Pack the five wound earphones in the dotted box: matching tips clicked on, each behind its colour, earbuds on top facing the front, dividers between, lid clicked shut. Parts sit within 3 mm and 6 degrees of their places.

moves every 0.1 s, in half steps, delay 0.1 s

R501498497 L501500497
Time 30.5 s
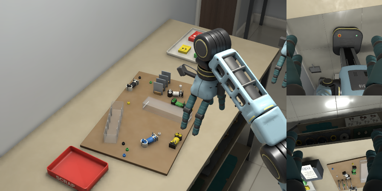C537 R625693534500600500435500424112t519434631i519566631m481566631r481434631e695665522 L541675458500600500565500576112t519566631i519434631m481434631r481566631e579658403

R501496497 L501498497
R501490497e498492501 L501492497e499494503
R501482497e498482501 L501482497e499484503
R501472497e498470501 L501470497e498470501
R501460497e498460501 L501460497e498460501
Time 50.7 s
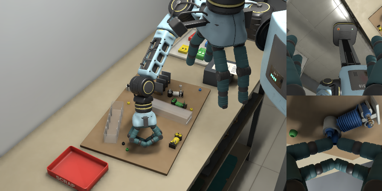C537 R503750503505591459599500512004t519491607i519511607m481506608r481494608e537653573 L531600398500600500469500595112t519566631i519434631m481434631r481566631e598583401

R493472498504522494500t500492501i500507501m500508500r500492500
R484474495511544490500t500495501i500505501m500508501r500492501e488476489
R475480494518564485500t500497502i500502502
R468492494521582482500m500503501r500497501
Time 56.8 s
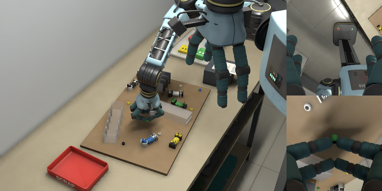C537 R505745538496599514401498490004t519490609i519510609m481507608r481493608e543648581 L531600398500600500469500595112t519566631i519434631m481434631r481566631e598583401

R589498595503600489500
R590498592506598487500
R589496589509598489500
R588496587513598487500
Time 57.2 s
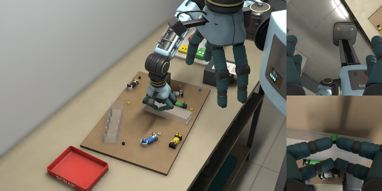C537 R519745553510599513410503543004t519490609i519510609m481507608r481493608e556648591 L531600398500600500469500595112t519566631i519434631m481434631r481566631e598583401

R582498582515594489500
R577500578517590488500
R563504563518574490500
R547506546514554491500
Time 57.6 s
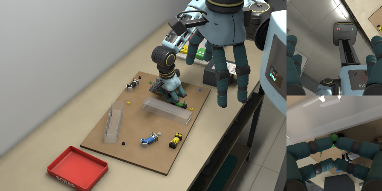C537 R532745566522597512443503582004t519490609i519510609m481507608r481493608e568646596 L531600398500600500469500595112t519566631i519434631m481434631r481566631e598583401

R530506528509534495500
hold
hold
hold
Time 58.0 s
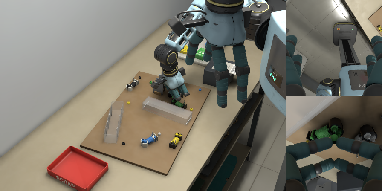C537 R537746570527596512460500592004t519490609i519510609m481507608r481493608e572645597 L531600398500600500469500595112t519566631i519434631m481434631r481566631e598583401

hold
R501502497
R501506497
R501512497
R502514499
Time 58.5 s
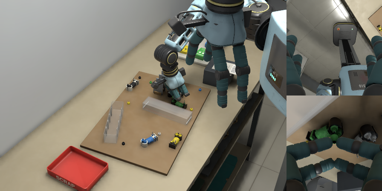C537 R537746570527596512460500592004t519490609i519510609m481507608r481493608e572646597 L531600398500600500469500595112t519566631i519434631m481434631r481566631e598583401

R502514499
R502512499
hold
hold
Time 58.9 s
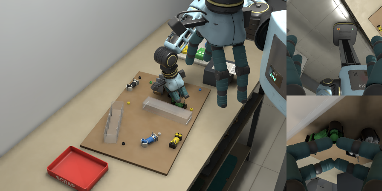C537 R537748570527596512460500592004t519490609i519510609m481507608r481493608e570646597 L531600398500600500469500595112t519566631i519434631m481434631r481566631e598583401

hold
hold
R502502499t500503498i500496498m500497498r500503498
Rt500505496i500493495m500494496r500506496
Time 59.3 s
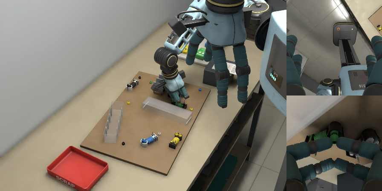C537 R537749570527596512460500592004t519490609i519510609m481507608r481493608e570646597 L531600398500600500469500595112t519566631i519434631m481434631r481566631e598583401

R502508499t500506495i500490493m500492494r500508494
R502514499
R502518499t500505497
R502520499i500491495
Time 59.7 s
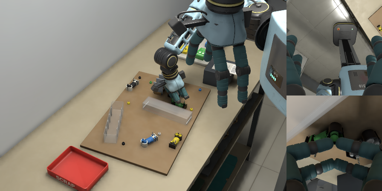C537 R537749570527596512460500592002t519491607i519509608m481506607r481494607e569646596 L531600398500600500469500595112t519566631i519434631m481434631r481566631e598583401

R502518499
hold
hold
hold
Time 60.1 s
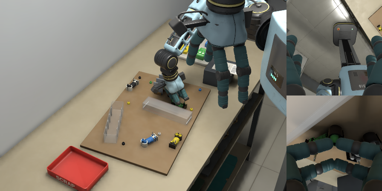C537 R537751570526596511460500592002t519491607i519510607m481506607r481494607e568646596 L531600398500600500469500595112t519566631i519434631m481434631r481566631e598583401

hold
R502508499t500504498i500493497m500495496r500505496
R504504499t500501500i500498500m500498499r500502499
R504498499t500499500i500501500m500501500r500499500
R503490501t500497500i500503500m500503500r500497500
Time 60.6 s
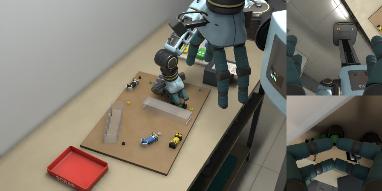C537 R537751570526596511460500592003t519491607i519510607m481506608r481494608e568647596 L531600398500600500469500595112t519566631i519434631m481434631r481566631e597583401

R503472501t500495500i500505500m500505500r500495500
R501456502502498499500t500493501i500507501m500508500r500492500
R497442509500494500500t500495502i500504502m500508501r500492501
R487440523501484502500
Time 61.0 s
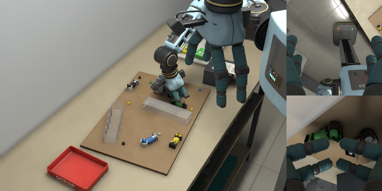C537 R536747571527596512459500591015t519485607i519516607m481512608r481488608e570646597 L531600398500600500469500595112t519566631i519434631m481434631r481566631e598583401

R465452552499468503500
R443468582497452503500e515500501
R424484606497438503500e500504500
R413492620499430504500
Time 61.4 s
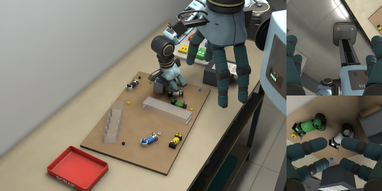C537 R530740579523596515444501583017t519483609i519517609m481516609r481484609e575644598 L531600398500600500469500595112t519566631i519434631m481434631r481566631e598583401

R409496625499426504500
R408496628501424504500
R406496628503422503500
R407498626507424502500
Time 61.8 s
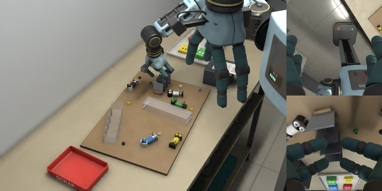C537 R515740599514597521416501555017t519483609i519517609m481516609r481484609e573645598 L531600398500600500469500595112t519566631i519434631m481434631r481566631e598583401

R412506616509428501500
R422516600508438499500
R444536571506454500500
R465552546506470500500
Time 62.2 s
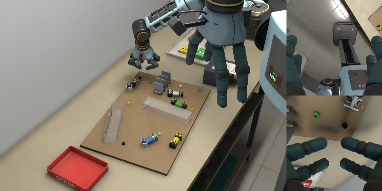C537 R502741617506596527402501521017t519483609i519517609m481516609r481484609e564647595 L531600398500600500469500595112t519566631i519434631m481434631r481566631e598583401

R482554523505484503500
R495546510e463516479
R499528503
hold
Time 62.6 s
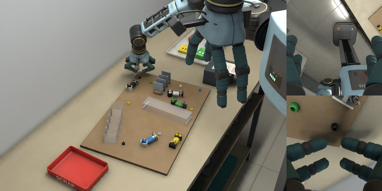C537 R498749621504596529401500511017t519483609i519517609m481516609r481484609e556650590 L531600398500600500469500595112t519566631i519434631m481434631r481566631e598583401

hold
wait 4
R503498497
hold
hold
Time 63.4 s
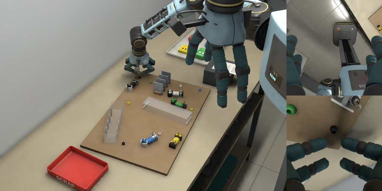C537 R498751621503596529401500511017t519483609i519517609m481516609r481484609e555650589 L531600398500600500469500595112t519566631i519434631m481434631r481566631e598583401

hold
R504504499
R504510499
R504520499
R504524499
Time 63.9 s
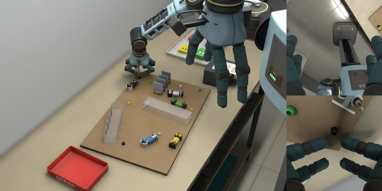C537 R498752621503596529401500511017t519483609i519517609m481516609r481484609e555651589 L531600398500600500469500595112t519566631i519434631m481434631r481566631e598583401

R504524499
R504520499
hold
hold
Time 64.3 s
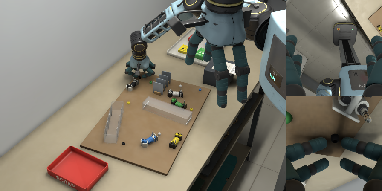C537 R498756621503596529401500511017t519483609i519517609m481516609r481484609e553653588 L531600398500600500469500595112t519566631i519434631m481434631r481566631e598583401

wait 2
Rt500500501
hold
Ri500500501
Rt500504501i500495501m500495501r500505501
R501502497500500500500m500495500r500505500
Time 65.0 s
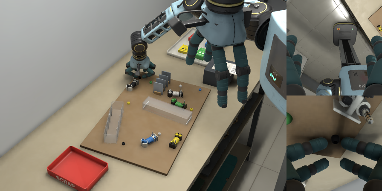C537 R498756621503596529401500511017t519484609i519517609m481516609r481484609e552653587 L531600398500600500469500595112t519566631i519434631m481434631r481566631e598583401

Rt500505500i500495500
Rt500505500i500495500m500495500r500505500
Rt500505500i500495500m500495500r500505500
Rt500505500i500495500m500495500r500505500
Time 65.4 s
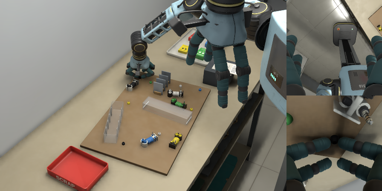C537 R498756621503596529401500511008t519489609i519512609m481511609r481489609e552653587 L531600398500600500469500595112t519566631i519434631m481434631r481566631e598583401

Rt500499500i500501500m500495500r500505500
Rt500501499i500498499m500499499r500501499
R503500501
R502494499
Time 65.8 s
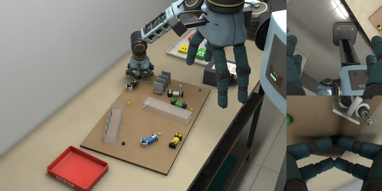C537 R498756621503596529401500511005t518490609i519511609m481507609r481493609e552653587 L531600398500600500469500595112t519566631i519434631m481434631r481566631e598583401

R502486499
R502470499
R503452497500498500500
R498442488500492500500
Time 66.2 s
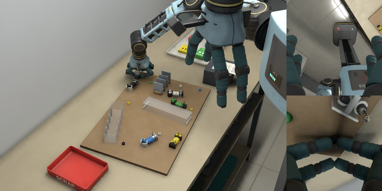C537 R498754621503596529401500511004t519490609i519511609m481507608r481493608e553652588 L531600398500600500469500595112t519566631i519434631m481434631r481566631e598583401

R489440474500482500500
R472452446498462501500
R454468420497444499500
R444486401499430498500
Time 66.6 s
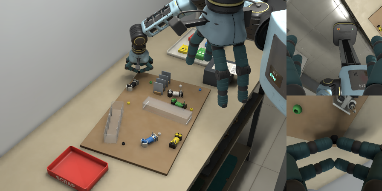C537 R496746618500596529400500503004t519490609i519511609m481507608r481493608e558648591 L531600398500600500469500595112t519566631i519434631m481434631r481566631e598583401

R442496397500428500500
R455504416501442502500
R472508440501458502500
R487506466
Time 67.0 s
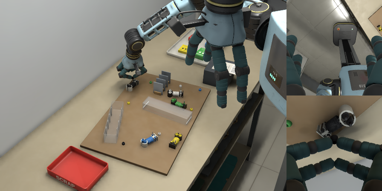C537 R487745603491596527406500467004t519490609i519511609m481507608r481493608e556648590 L531600398500600500469500595112t519566631i519434631m481434631r481566631e598583401

hold
hold
hold
hold
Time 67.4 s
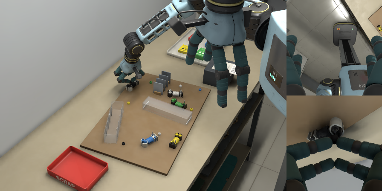C537 R485746599488596526410500457004t519490609i519511609m481507608r481493608e555649590 L531600398500600500469500595112t519566631i519434631m481434631r481566631e598583401

hold
R502502499
R501506497
R501510497
R503512497
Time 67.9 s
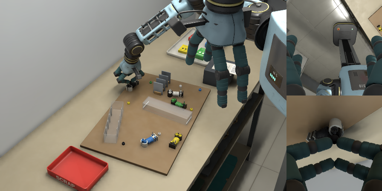C537 R485746599488596526410500457004t519490609i519511609m481507608r481493608e555649589 L531600398500600500469500595112t519566631i519434631m481434631r481566631e598583401

R504512499
R504512499
hold
hold
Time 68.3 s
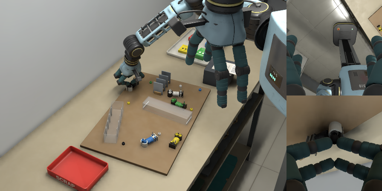C537 R485749599488596526409500457004t519490609i519511609m481507608r481493608e554650589 L531600398500600500469500595112t519566631i519434631m481434631r481566631e598583401

hold
hold
Rt500503499i500495497m500497498r500503498
R500502500t500504497i500493495m500494496r500506496
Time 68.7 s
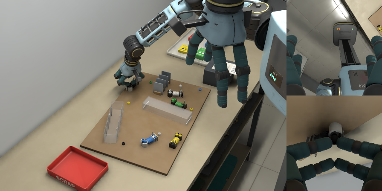C537 R485749599488596526409500458004t519490609i519511609m481507608r481493608e553650588 L531600398500600500469500595112t519566631i519434631m481434631r481566631e598583401

R500508500t500506496i500490493m500492494r500508494
R502512499
R502518499
R502520499
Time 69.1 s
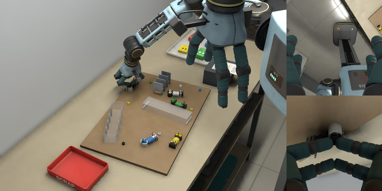C537 R485750598488596526409500458002t519491608i519509607m481506607r481494607e553650588 L531600398500600500469500595112t519566631i519434631m481434631r481566631e598583401

R501518502
hold
R502510499502498499500
hold
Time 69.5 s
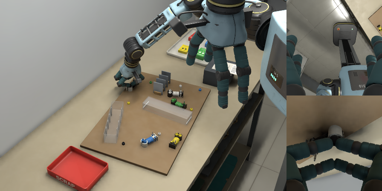C537 R485751599488596525409500458002t519491607i519509607m481506607r481494607e552651587 L531600398500600500469500595112t519566631i519434631m481434631r481566631e598583401

hold
R503510501503500501500
Rt500504498i500494497m500495496r500505496
R503508501t500501500i500498499m500498499r500502499
R503504501t500499500i500501500m500501500r500499500
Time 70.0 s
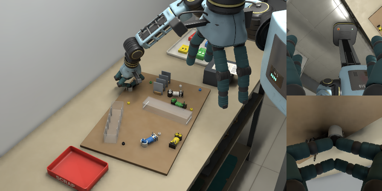C537 R485751598488596526410500457002t519491607i519509607m481506607r481494607e552651587 L531600398500600500469500595112t519566631i519434631m481434631r481566631e598583401

R501498502t500497500i500503500m500503500r500497500
R500492500t500495501i500505501m500505500r500495500
R501478497t500493502i500507502m500508501r500492501
R503466491502504499500t500492502i500507502m500508501r500492501
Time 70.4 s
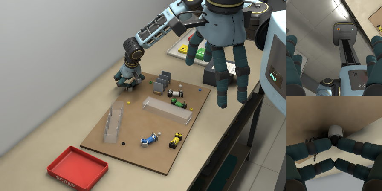C537 R485751599488596526410500457008t518488607i519512606m481508608r481492608e552651588 L531600398500600500469500595112t519566631i519434631m481434631r481566631e598583401

R504460469500512500500t500497501i500502502
R504464442500522500500e495486497
R502476413500534500500e473492484
R501490394500542500500
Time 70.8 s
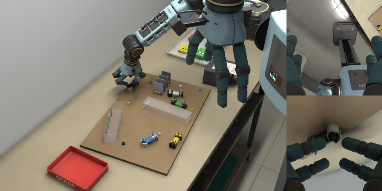C537 R485746595489596527408500462019t518482609i519517609m481516609r481484609e554649589 L531600398500600500469500595112t519566631i519434631m481434631r481566631e598583401

R500508399500540500500
R501522415500534500500
R505530446500522500500
R505528471
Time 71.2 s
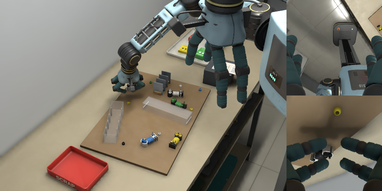C537 R485746580495596529402500482018t518483609i519516609m481516609r481484609e548649584 L531600398500600500469500595112t519566631i519434631m481434631r481566631e598583401

R504520488
hold
R501502497500500500500
hold
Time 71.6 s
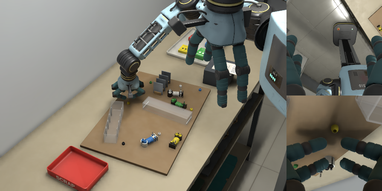C537 R485750576496596529401500487017t518483609i519516609m481516609r481484609e545651582 L531600398500600500469500595112t519566631i519434631m481434631r481566631e598583401

R501498497
hold
hold
R504504499
R504512499
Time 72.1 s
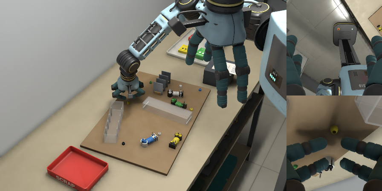C537 R485750576496596529401500487017t518483609i519516609m481516609r481484609e545651582 L531600398500600500469500595112t519566631i519434631m481434631r481566631e598583401

R504522499
R502526499
R502524499
R502520499
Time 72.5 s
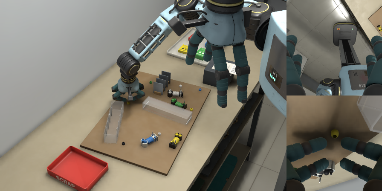C537 R485753576496596529401500487017t518483609i519516609m481516609r481484609e544652580 L531600398500600500469500595112t519566631i519434631m481434631r481566631e598583401

hold
hold
hold
hold
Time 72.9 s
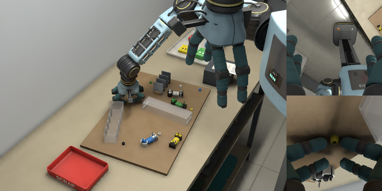C537 R485756576496596529401500487017t518483609i519516609m481516609r481484609e543653579 L531600398500600500469500595112t519566631i519434631m481434631r481566631e598583401

Rt500500501
hold
Rt500505501i500496501m500495501r500505501
hold
Rt500505500i500495500
Rt500505500i500495500m500495500r500505500
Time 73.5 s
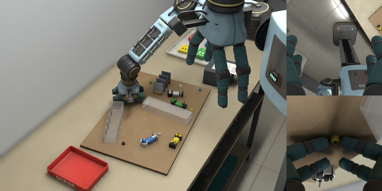C537 R486756576496596529401500487012t518486609i519514609m481513609r481487609e543653579 L531600398500600500469500595112t519566631i519434631m481434631r481566631e598583401

Rt500505500i500495500m500495500r500505500
Rt500503500i500495500m500495499r500505499
Rt500499500i500501500m500495500r500505500
R502502499t500501499i500498499m500499499r500501499
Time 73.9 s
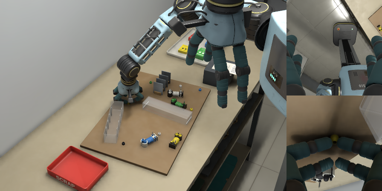C537 R485756576496596529401500487005t518490609i519511609m481508609r481492609e543653579 L531600398500600500469500595112t519566631i519434631m481434631r481566631e598583401

hold
R502494499t500502499m500499498r500501498
R502486499
R503468497
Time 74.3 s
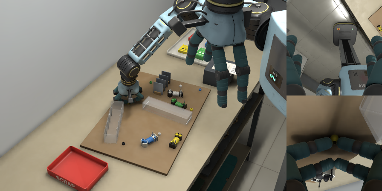C537 R485756576496596529401500487005t518490609i519511609m481507609r481493609e543653579 L531600398500600500469500595112t519566631i519434631m481434631r481566631e598583401

R506452494
R518446479500496500500
R534450461500490500500
R556464435500484500500
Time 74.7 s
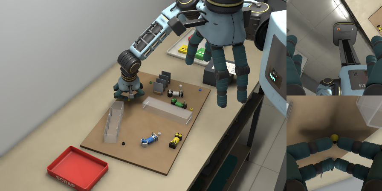C537 R486749575496596529401500486005t518490609i519511609m481507608r481493608e545651582 L531600398500600500469500595112t519566631i519434631m481434631r481566631e598583401

R575478414500480500500i500497498e518486517
R588490397499476498500
R595496388499474498500
R599498385499474498500
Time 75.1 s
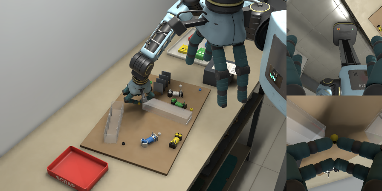C537 R497746562492596528403500475004t518490609i519511609m481507608r481493608e549648586 L531600398500600500469500595112t519566631i519434631m481434631r481566631e598583401

R601498384499474498500
R601500384499474498500
R599500385500472500500e465510470
R595500388500474500500
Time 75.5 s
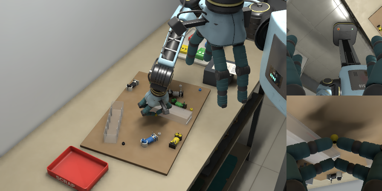C537 R512746544489596527408500461004t518490609i519511609m481507608r481493608e549649585 L531600398500600500469500595112t519566631i519434631m481434631r481566631e598583401

R591498394500474500500
R576498411499480498500
R556498435499484498500
R534500461
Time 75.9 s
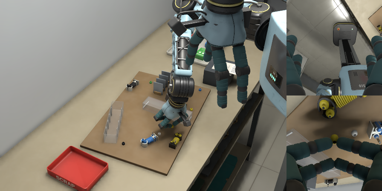C537 R525745528485595526414500449004t518490609i519511609m481507608r481493608e542652579 L531600398500600500469500595112t519566631i519434631m481434631r481566631e598583401

hold
hold
hold
hold
hold
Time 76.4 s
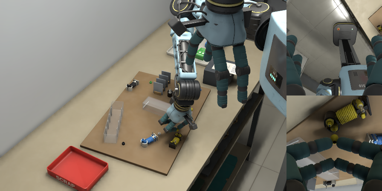C537 R528746524485596525415500447004t518490609i519511609m481507608r481493608e539653576 L531600398500600500469500595112t519566631i519434631m481434631r481566631e598583401

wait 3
R503500501
hold
hold
R503502501
R504506501
R504510499
R502514499
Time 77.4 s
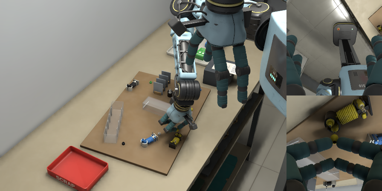C537 R528746525485596525415500447004t518490609i519511609m481507608r481493608e540653576 L531600398500600500469500595112t519566631i519434631m481434631r481566631e598583401

R502514499
R502512499
R502508499
hold
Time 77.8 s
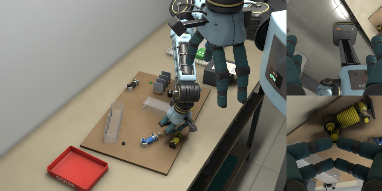C537 R528748524485596525415500447004t518490609i519510609m481507608r481493608e539654575 L531600398500600500469500595112t519566631i519434631m481434631r481566631e598583401

hold
hold
Rt500502500i500497498m500498499r500502499
R503502501t500504499i500494496m500495497r500505497
